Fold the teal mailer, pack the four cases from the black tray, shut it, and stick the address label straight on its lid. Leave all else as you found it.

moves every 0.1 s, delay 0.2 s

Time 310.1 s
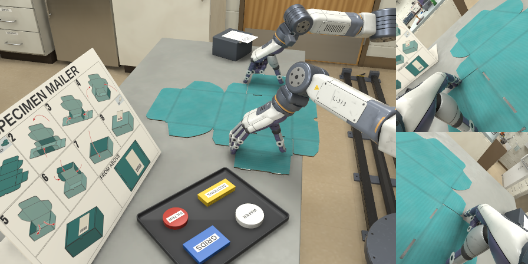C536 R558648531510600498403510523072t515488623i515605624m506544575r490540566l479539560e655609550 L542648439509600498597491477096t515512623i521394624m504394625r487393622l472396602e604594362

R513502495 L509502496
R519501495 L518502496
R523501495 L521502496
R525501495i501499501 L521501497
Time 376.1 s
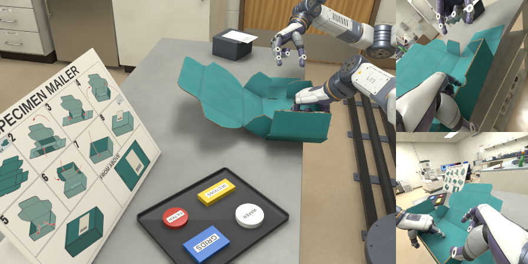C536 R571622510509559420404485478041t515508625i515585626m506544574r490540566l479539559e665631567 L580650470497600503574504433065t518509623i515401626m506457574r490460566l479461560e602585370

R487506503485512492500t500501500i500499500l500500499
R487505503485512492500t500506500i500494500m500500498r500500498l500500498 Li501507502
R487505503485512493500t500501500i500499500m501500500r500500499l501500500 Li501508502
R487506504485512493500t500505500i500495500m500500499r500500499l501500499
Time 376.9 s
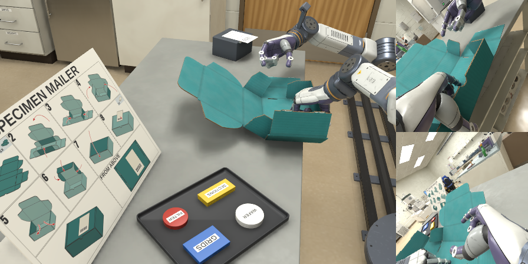C536 R561624512488521403401504513035t515512625i515581626m506544573r490540565l479539558e669640560 L580650470497600503574504433064t517508622i515401626m506457574r490460566l479461560e602585370

R490504502488510494500r500500501
R494503502493505497500
hold
hold
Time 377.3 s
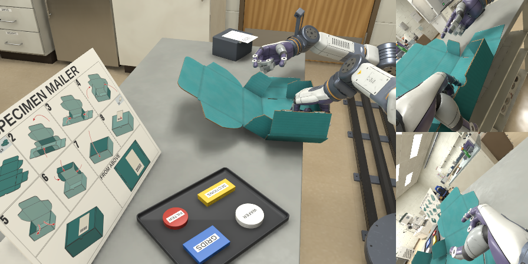C536 R556625513475505403405516525042t515508625i515586626m506544574r490540566l479539559e671643558 L580650470497600503574504433064t517508622i515401625m506457574r490460566l479461560e602585370

hold
hold
hold
hold
hold
hold
hold
hold
Lt501500500
hold
hold
hold
hold
hold
Lt499500500
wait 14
R488515493501498499500
R479528487501496499500 L500509499497498497500
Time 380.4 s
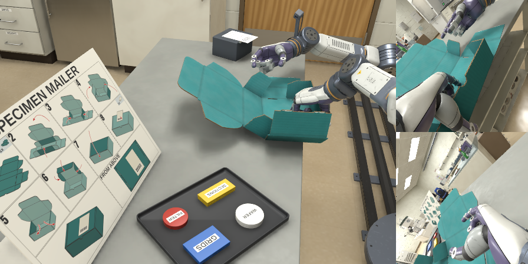C536 R556625513475504403405517525043t515507625i515587626m506544574r490540566l479539560e671643558 L580650470497600503574504433065t517508622i515401626m506457574r490460566l479461560e602585370

R486526487501497500500
R501515493 L500509499497498496500
R512503498500500501500 L501509499
R516498499500500502500 L501509499497498497500i500507501
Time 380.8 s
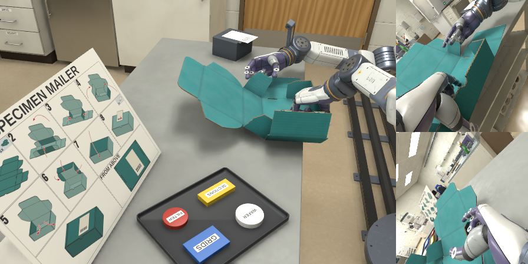C536 R552633509479505402404517522043t515507625i515587626m506544574r490540566l479539560e667644553 L580650470497600503575504434064t517508622i516401626m506457574r490460566l479461560e602585371

R517497499499500503500
R518499498498500503500
R518500498498500503500i499499499
R518502499498501503500
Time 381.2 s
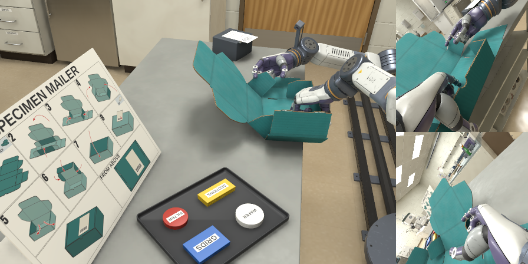C536 R559632508478503402403513522044t515507625i516588626m506544574r490540566l479539560e674647554 L580650470497600503576504435064t517508622i515401625m506457574r490460566l479461560e601585371

R518505499497501503500i499498500
R517507499497500503500i498498500
R515508499498500502500 Li500508502
R513509499498500502500
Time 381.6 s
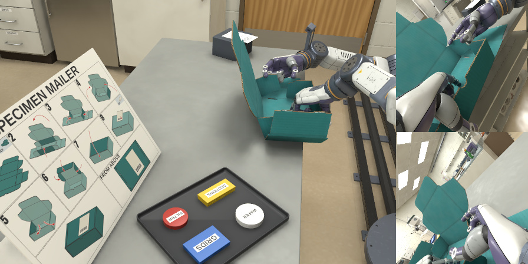C536 R567632508477499403403509523043t515507625i516586625m506544574r490540566l479539560e682651553 L580650470497600503576504435065t517508622i515401625m506457574r490460566l479461560e601585371

R507509499499500502500
R502509500500500503500i498500500
R499509500500500503500
R498509500500499503500 Li501507501
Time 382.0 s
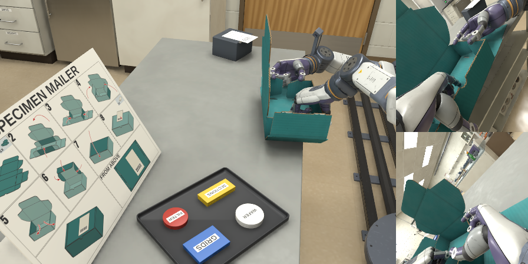C536 R571634507477497403403504523042t515507625i516585625m506544574r490540566l479539560e686654551 L580650470497600503576504435065t517508622i515401626m506457574r490460566l479461560e601585371

Ri497502500
R498507500
Rt497500499i497503499
Rt496500499 Li501508502
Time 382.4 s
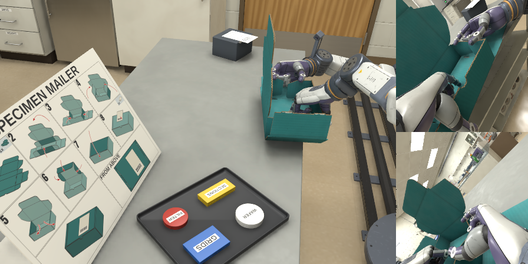C536 R571634507478496403402500522042t518507625i516585626m506544574r490540566l479539560e686655549 L580650470497600503576504435065t517508622i515401625m506457574r490460566l479461560e601585371

Rt497502500i499499500
Rt497506500i499495500m500500497r500500497l500500498
Rt497504500i499497500
Rt497502500i499500500m500500497r500500497l500500497 Lt499501501
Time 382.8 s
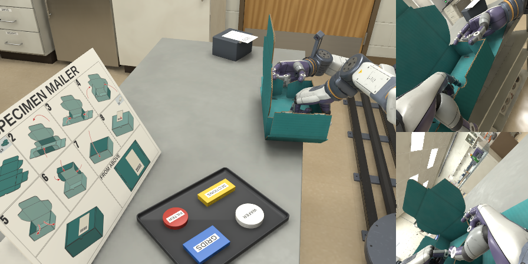C536 R571635507478496403402501522039t518509625i516583626m506544574r490540566l479539559e686655549 L580650470497600503576504435065t517508622i515401625m506457574r490460566l479461560e601585371

Rt497499500i499503500m500500498r500501498 Lt498503501
Rt497498500 Lt498503501
Lt499502500
Ri498503500m500500501r500500501l501500501
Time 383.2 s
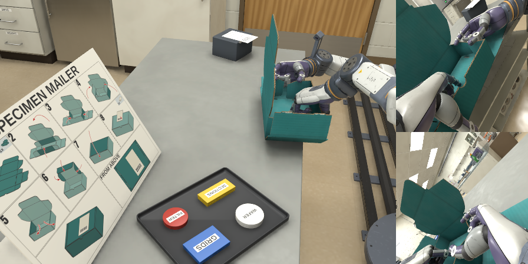C536 R571635507478496403402501522037t518510625i517582626m506544570r490541562l478539556e686655549 L580650470497600503576504435068t515512623i515401626m506457574r490460566l479461560e601585371

Rt497498500
Rm500500502r500499502
Rl500500501
hold
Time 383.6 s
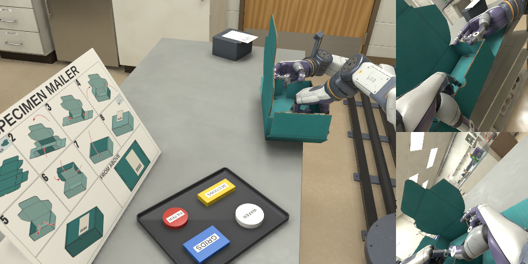C536 R571635507478496403402501522039t518509625i517583626m506544572r490540564l479539557e686655549 L580650470497600503576504435069t515512623i515401625m506457574r490460566l479461560e601585371

Ri498503499m500500501
Rl500500501
Rr500500501
hold
hold
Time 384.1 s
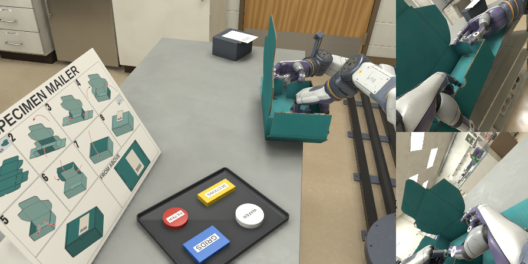C536 R571635507478496403402501522040t518509625i517584625m506544573r490540564l479539558e686655549 L580650470497600503576504435069t515512623i515401625m506457574r490460566l479461560e601585371

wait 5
R498506500500500499500 L500486498t500499500
R498506500500500500500 L500464498
L499446499i500501500
R499505500500500500500 L500446496t500499501i499492499e504468493
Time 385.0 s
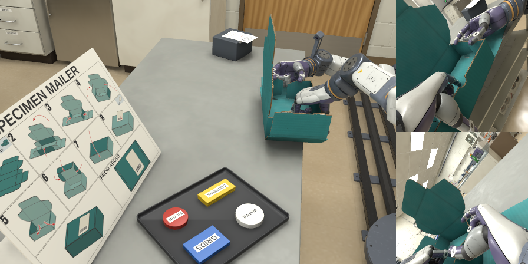C536 R571635507478496403402500522040t518509625i517584625m506544573r490540565l479539559e686655549 L580646470499600501576502435065t515512623i516407627m506457574r490460566l479461560e602582370

L500455484500501500500i499489498
L499466472t500496501i499494499
L500474463501502501500
L500476460501503501500t500495501i500503501
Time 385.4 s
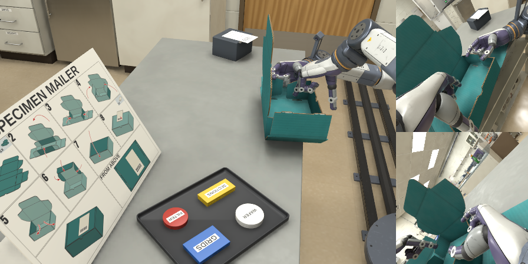C536 R571635507478496403403499522041t518508625i517584625m506544573r490540565l479539559e686655548 L580626466499600501576502435068t515511623i515398625m506457574r490460566l479461560e606572364

L500479460502503502500t500493502i500506502m500500499r500500499l500500499
L500482462502503502500t500495500i500503500m500500501r499500500l501500500
L500488463502502502500m500500501r499500500l501500500
L501494464503502503500t500500499i500501499m500500501r500500501l500500501
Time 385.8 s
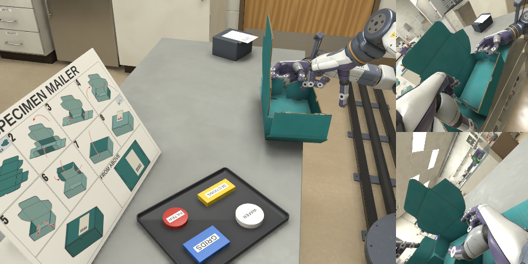C536 R571635507478496403403499522041t518508625i517584625m506544573r490540565l479539559e686655548 L581617450496600503574505433059t515504625i515403626m506456574r490460566l479461559e618572348

L501500464504503504500t500498499i500503499
L501502465504503504500t500496501i500504501m500500499r501500500l500500499
L501503466504503504500t500484501i500515502m500500497r500500497l500500498
L501504468504502504500t500496500i500505500m500500499r500500499l501500500
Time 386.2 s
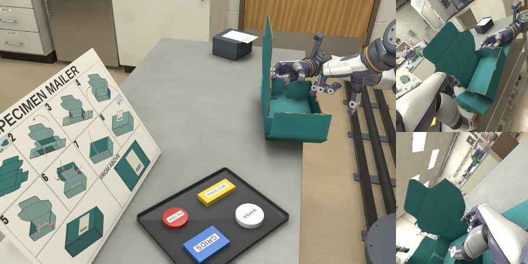C536 R571635507478496403403499522041t518508625i517584625m506544573r490540565l479539559e686655548 L582614435491599508571512430054t515501624i515406625m506457575r490460567l479461560e633577335

L500509472504502503500t500500499i500499499l500500501
L500515479503502502500t500502499i500495498r500500501
L499524488t500498499i500502499m500500501
L498530497t500496500i500504500
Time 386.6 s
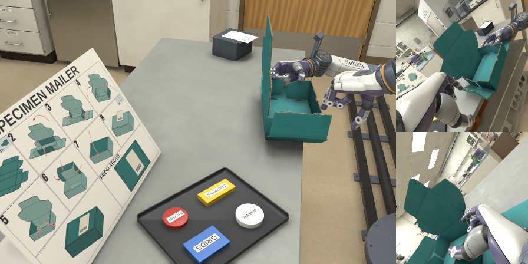C536 R571635507478496403403499522041t518508625i517584625m506544573r490540565l479539559e686655548 L582616423486598514567520429046t515495625i515411626m506457574r490460565l479461560e648580327

L498535502500500500500t500495500i500506500
L498534504t500493500i500508500m500500499l501500499
L499523503t500485499i501515499m500500497r500500497l501500497
Lt500497500i500504500m500499500r500499500l501500500
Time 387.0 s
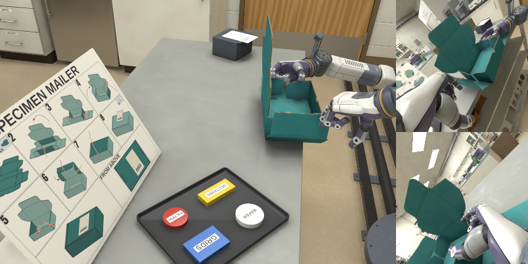C536 R571635507478496403403499522041t518508625i517584625m506544573r490540565l479539559e686655548 L582629422486598515567520428039t515490624i515416625m506457574r490460566l478461560e648582327

Lt500504500i500496500m500500501r500500501l500500501
hold
hold
hold
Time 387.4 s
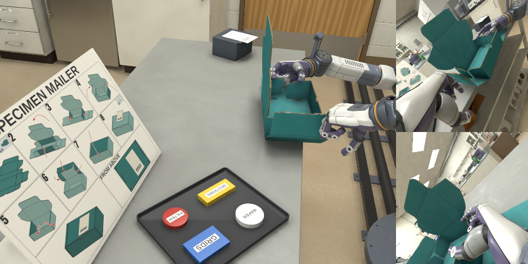C536 R571635507478496403403499522041t518508625i517584625m506544573r490540565l479539559e686655548 L582632422486598515567521428033t515486624i515420625m506456574r490460566l479461559e648582327

R499505500500500497500 L500507512
R499504500500500496500 L501511524500501500500e476498510
R499504500500500495500 L501503531498503498500e468496515
R499504500500500495500e501498503 L500490530496506496500e467492518
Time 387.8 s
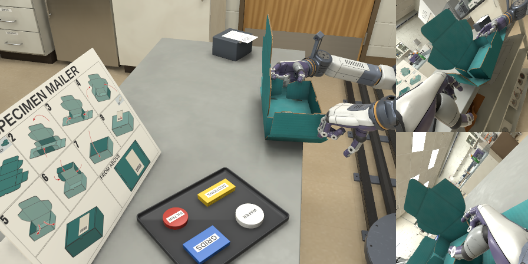C536 R571635507478496403403501522041t518508625i517585625m506544573r490540565l479539559e686655549 L582634425486598515567521428037t515489624i515418625m506456574r490460566l479461560e643582329

Re500499507 L499485530494509495500
L498486531492512494500
L497491531491514494500
L496495528492516495500
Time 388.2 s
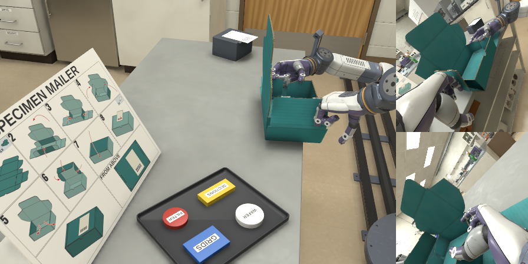C536 R571634507477497403403504523041t516508625i517584625m506544573r490540565l479539559e686654551 L583631437492599510560513421037t515489624i515418625m506456574r490460566l479461560e629578338

L494499520494517497500
L491500514497518498500i500497501
L491502514499519499500i499495501
L491503517500519500500e484498519
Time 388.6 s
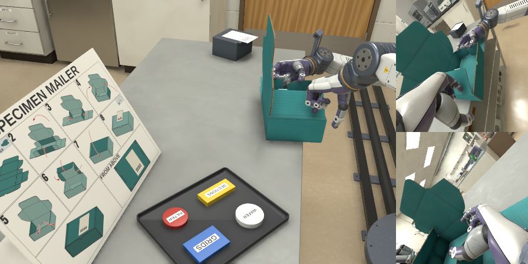C536 R571634507477497403403504523041t516508625i517584625m506544573r490540565l479539559e686654551 L581628446499600500541501409035t515489624i515421625m506456574r490460566l479461560e618576347

L491504519499520500500i500495500
L491504519499518500500i500495500
L495504513500511500500
hold
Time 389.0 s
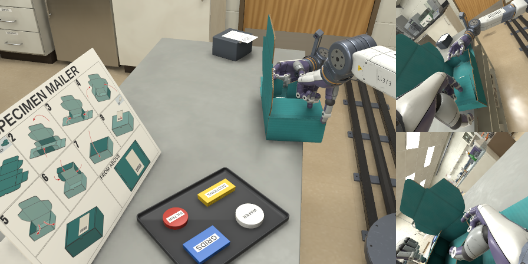C536 R571634507477497403403504522041t516508625i517584625m506544573r490540565l479539559e686654552 L578629453500600500515500401037t515489624i515418626m506456574r490460566l479461560e611576355

L499501500500501500500
Li500500499
hold
hold
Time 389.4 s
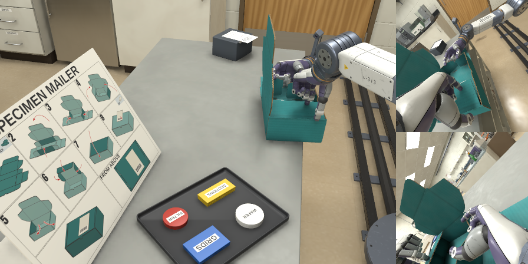C536 R571634507477497403403504523041t516508625i517584625m506544573r490540565l479539559e686654552 L577629455500600500508500400039t515489624i515415626m506456574r490460566l479461560e610576357

Li501501500
Li501502500
L499502499
Li500503500
Li500503501
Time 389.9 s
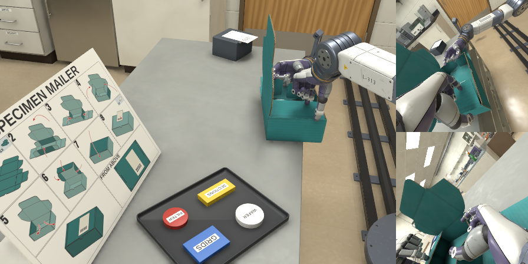C536 R571634507477497403403504522041t516508625i517584625m506544573r490540565l479539559e686654552 L577629455500600500508500400038t515489624i515415625m506456574r490460566l479461560e610576357

Li500503501
hold
hold
Li500502500
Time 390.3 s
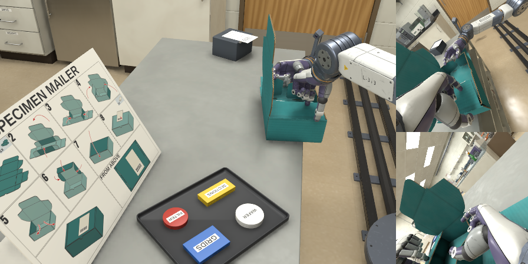C536 R571634507477497403403504522041t516508625i517584625m506544573r490540565l479539559e686654552 L577630455500600500508500400037t515489624i515417626m506456574r490460566l479461560e610576357

hold
L497506502500502500500
L493514504499506500500
L490518505498508500500t500497500i500503500
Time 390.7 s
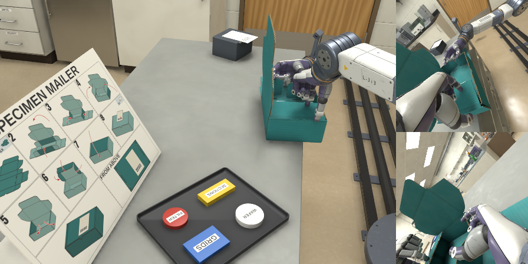C536 R571634507477497403403504522041t516508625i517584625m506544573r490540565l479539559e686654552 L577630455500600500508500400037t515489624i515418626m506456574r490460566l479461560e610577357

L491516503497507500500t500492500i501507499m500500498r500499498l500500498
L494512501496505500500t500485499i501514498m500500497r500500497l501500497
L497509500495502500500t501478496i502521496m500500497r500500497
L498508500494500500500t502473494i503525494m500500497r500500497l501499497
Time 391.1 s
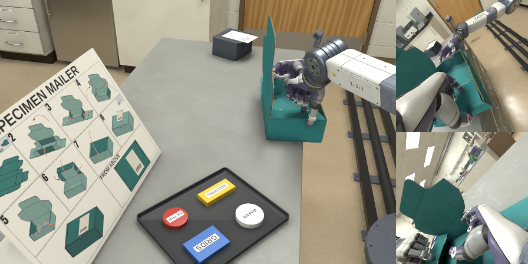C536 R571634507477497403403504522041t516508625i517584625m506544573r490540565l479539559e686654552 L574636456500600497499497400031t515485624i515422625m506456573r490460565l479461559e607579361

L499507501493500500500t501480496i502515497m500500497r500500497
L499507501492500500500t501481496i501511497m500500497r500500497l500500498
L499507501491500500500t500489498i500504499m500500497r500500497l500500498
L499508500491500500500t500491499i499502500m500500497l500500498
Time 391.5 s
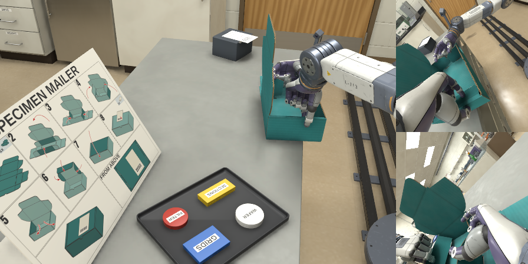C536 R571634507477497403403504522041t516508625i517585625m506544573r490540565l479539559e686654552 L573638455500599489498489401011t516474623i517440623m506456569r490460561l479460555e605578364

L499508499492500501500t500494499i499498501m500500497r500499497l500499498
L499510498497500500500t500492499i499500501m500500497l500499498
L499514497505500500500t501492498i500502500e504507491
L499514496508500500500t501486496i501511497m500499499r499499499l500499499e506507488
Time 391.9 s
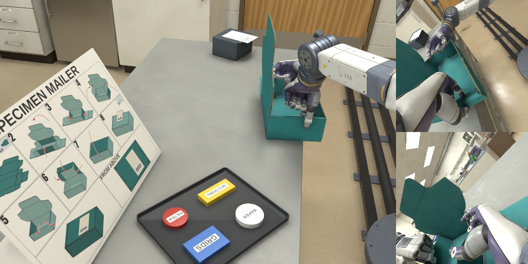C536 R571634507477497403403504522041t516508625i517585625m506544573r490540565l479539559e686654552 L573640454499598478498478403009t516471623i516440623m506456565r490459558l479460553e603577368

L499510496t502484496i502514496m500499499e505506490
L499508496t503475492i504521492r499498499e502504496
L499508496t504473489i505525489
Lt503473489
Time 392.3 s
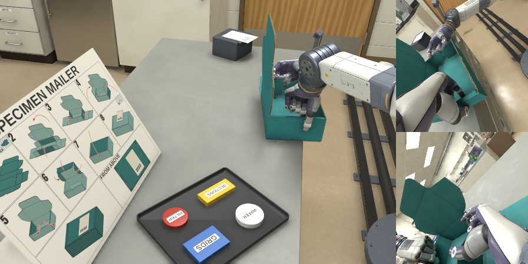C536 R571634507477497403403504522041t516508625i517585625m506544573r490540565l479539559e686654551 L573641454498599486497486401008t515470623i516439623m506456563r490458557l478459551e605579365

L500509495i502526488
Li505525489
hold
R498505500 L499509495
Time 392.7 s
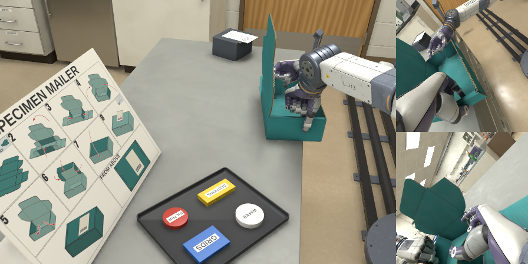C536 R571634507477497403403504522041t516508625i517585625m506544573r490540565l479539559e686654551 L573641454498599486497486401006t516469623i517439623m506455563r490457556l478459551e605578364

L499508495498499499500
hold
L498509495
hold
hold
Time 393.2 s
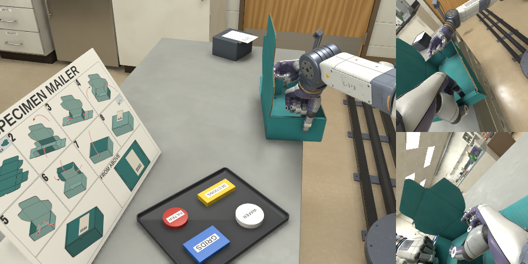C536 R571634507477497403403504522041t516508625i517585625m506544573r490540565l479539559e686654551 L573641454499599486498486401006t515468623i516439623m506455563r490457556l478459551e605578364

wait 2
L499506495496500499500t503481493i503519493l500499499
L499504495494500499500t502487496i502514496
L499501496493499500500t502490497i502510497
L499499497493499500500t502493498i502508498
L499497499493500500500t502494499i501506499
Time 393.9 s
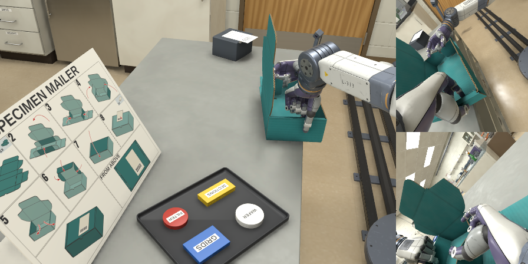C536 R571634507477497403403504522041t516508625i517585625m506544573r490540565l479539559e686654551 L573641453499598481497481402007t515469623i516439624m506455563r490457556l478458551e604577365

L499495500494500500500t501495498i500504499
Lt500496499i500504499
L499499500498500500500t500497499i500504499
Li500503499
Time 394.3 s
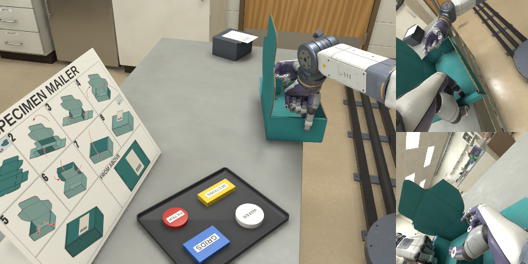C536 R571634507477497403403504522041t516508625i517585625m506544573r490540565l479539559e686654551 L573640452499597474498474403009t516470623i516438624m506455563r490457556l478458551e603575368

Lt501498499i501504499
Lt501496500i501506499
Ll501501501
Lt501493499i501509498m500500501r500500501
Lt502483494i503518493m500500502r500501502l501501502
Lt503472489i505528487r500501501
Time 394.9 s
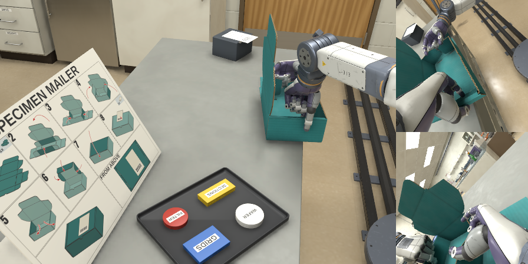C536 R571634507477497403403504522041t516508625i517585625m506544573r490540565l479539559e686653551 L573640452499596473497473404008t516470624i516438625m506456563r490457557l478459551e603575368

Lt503471488i505529486m500499500r500500499l501500500
Lt503471488i505529486l500500499
Lm500500499
Lt503471487m500500499r500499499
hold
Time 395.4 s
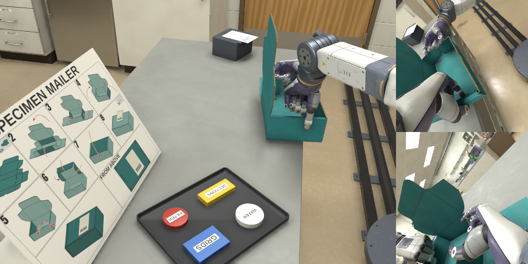C536 R571634507477497403403504522041t516508625i517585625m506544573r490540565l479539559e686653551 L573640452499596474498474404006t516469624i517440624m506455564r490458557l478459552e603575368

hold
Lt502473489i504521490l500499500
hold
hold
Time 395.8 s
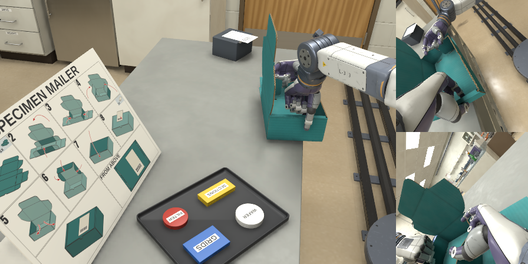C536 R571634507477497403403504522041t516508625i517585625m506544573r490540565l479539559e686653551 L573640452499596473497473404000t517465623i517447622m507455563r490457556l478459551e603575368

L499502499507500500500t502475490i504519491
L499505498515501499500t502480492i503515493
L499506496519501499500t501484494i502511495
L499506497518501499500t501487495i502509496
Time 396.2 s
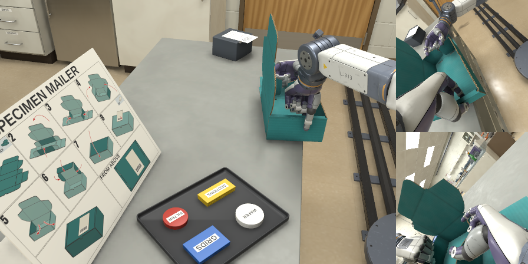C536 R571634507477497403403504522041t517508625i517585625m506544573r490540565l479539559e686653551 L573640452500598482497482402000t516465623i517446623m507455563r490457556l478458551e605578364

L499509498512501499500t500490497i501508497
L499511499t500492497i501507497
L499513500501500500500t500492498i500506498
L499514500t500492498
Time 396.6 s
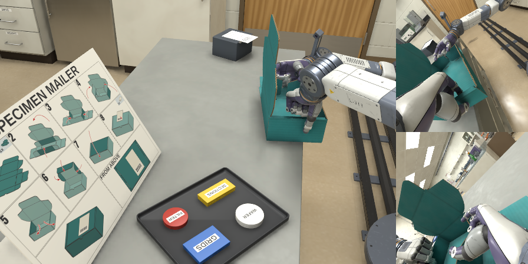C536 R571634507477497403403504522041t517508625i516585625m506544573r490540565l479539559e686653551 L573641452500600500496500400000t516465623i517445623m507455562r490457556l478458551e609583358

L499516499t500492498i500504499
L499517499
L500517499i500502499e498501503
L500515498
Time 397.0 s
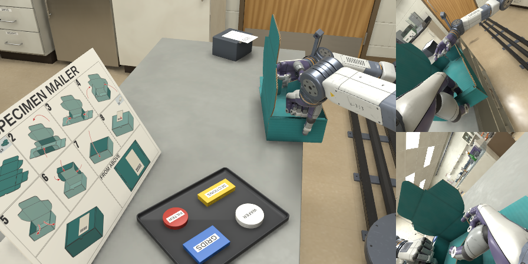C536 R571634507477497403403504522041t517508625i516585625m506544573r490540565l479539559e686653551 L573642452498600501496501400001t516467624i517447623m507454560r490457556l478458551e609584358

L500511498
L500507498
L500504498
L500500499t500493498m500501502
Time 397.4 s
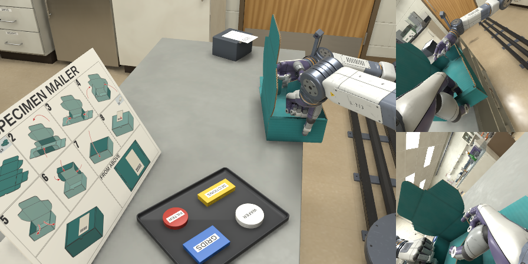C536 R571634507477497403403504522041t517508625i516585625m506544573r490540565l479539559e686654551 L573642452498600500496500400002t516467624i517446623m507454560r490457556l478458551e609582358

L500498499t500498500i500501500m500500501
L499497500t500502500i500500499m500500499
L499495500t500504500i500498500
L499495500
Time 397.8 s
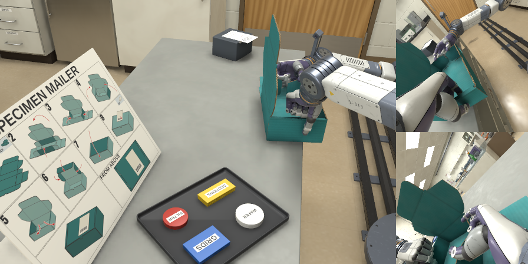C536 R571634507477497403403504522041t517508625i516585625m506544573r490540565l479539559e686654551 L573642452500600500496500400003t515467624i516444623m507454561r490457556l478458551e609582358

L500496500i500499500
Li500499500m500500502r500501501l500500501
L499500500
Lt500501500i499496501m500500504r500502503l501502503
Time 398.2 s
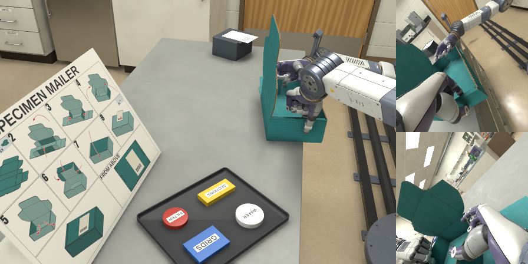C536 R571634507477497403403504522041t517508625i516585625m506544573r490540565l479539559e686654551 L573640452500600500496500400007t515470624i517443623m507454561r490457556l478458551e609582357

L499501500t500502501i499494502m500502507r500503504l501503505
L500490501t500503501i499492502m500502508r500501506l501502505
L500470501m500501504r500501505l500500503
L500462511500498500500t500503500i500495500m500502504r500500504l500500502
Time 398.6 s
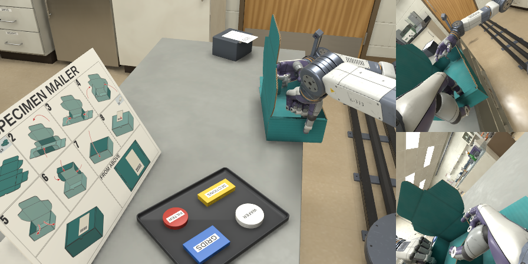C536 R571634507477497403403504522041t517508625i516584625m506544573r490540565l479539559e686654551 L573639452500600500496500400011t515472624i516436625m507456568r490460561l478461556e609581357

L502472526500495500500m500501504l500500502e490483517
R499498501501499499500m500500501 L503487541500492499500t500504500i500496500r500500502
R498485503504497500500 L503495548500490500500l501500501
R498479504509495501500t499498499i499502500m500500501r500500501l500500501 L503508542500491500500m499499501
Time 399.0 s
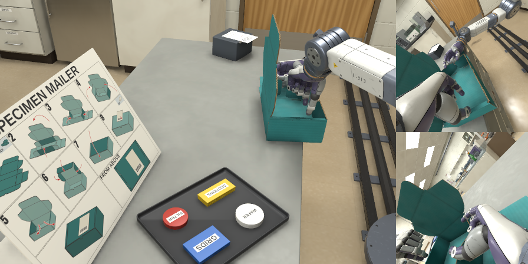C536 R571634507478498403403504522041t516508625i516585625m506544573r490540565l479539559e686654552 L574627461500600500502500400016t515475624i516431625m507458573r490460565l478461559e606575363

R498482505514494503500m500500501 L503523528500495500500m499499501
R499491506518493504500t500498500i500502500 L502539513500498500500e493514513
R498495507518492504500i500501500 L500548504e496518507
R498495507518491504500i500501500 L500545501t500502500i499498500e497516504
